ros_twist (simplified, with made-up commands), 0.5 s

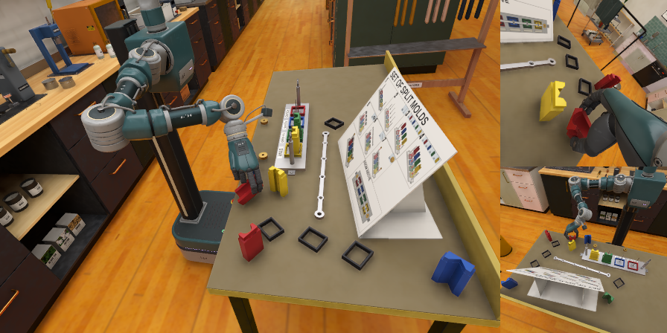R 457 -413 910, 0 1 -100, 45 -89 -1, 50, tips 15 13 124, 24 78 125, 7 78 125, -10 41 59, -21 40 53. Base. Camera 674 -1013 1481, -27 73 -62, 96 23 -14

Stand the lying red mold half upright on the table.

twist: {linear: {x: -0.029, y: -0.015, z: 0.035}, angular: {x: 0.00, y: 0.00, z: 0.00}}
gripper: {position: 0.034}
thumb: {thumb_x: 0.000, thumb_y: 0.002, thumb_z: 0.001}
index: {index_x: 0.000, index_y: 0.000, index_z: 0.000}
middle: {middle_x: -0.002, middle_y: 0.003, middle_z: 0.002}
ring: {ring_x: 0.000, ring_y: 0.002, ring_z: -0.002}
little: {little_x: -0.001, little_y: 0.002, little_z: -0.003}
cmd_vel: {linear: {x: 0.000, y: 0.000}, angular: {z: 0.000}}
